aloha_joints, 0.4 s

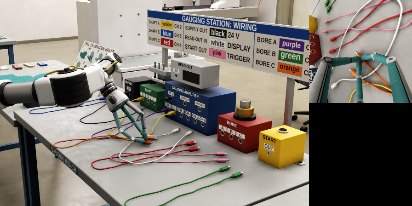R joints 118 49 -99 108 -120 102 106, 649 -311 872, 42 -52 -75, -47 59 -66, 3, tips 0 -5 196, 10 3 198, -9 0 198. Torso joints 184. Base. Camera 97 -1699 1447, 38 88 -28, 92 -39 -1
[2.052, 0.853, -1.724, 1.892, -2.097, 1.788, 1.848, 0.02, 0.000, -0.005, 0.196, 0.010, 0.003, 0.198, -0.009, 0.000, 0.198, 0.184, 0.000, 0.000, 0.000]

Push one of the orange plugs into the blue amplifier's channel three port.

[2.041, 0.850, -1.730, 1.897, -2.113, 1.781, 1.856, 0.03, 0.000, -0.010, 0.198, 0.005, 0.003, 0.197, -0.004, 0.002, 0.197, 0.184, 0.000, 0.000, 0.000]
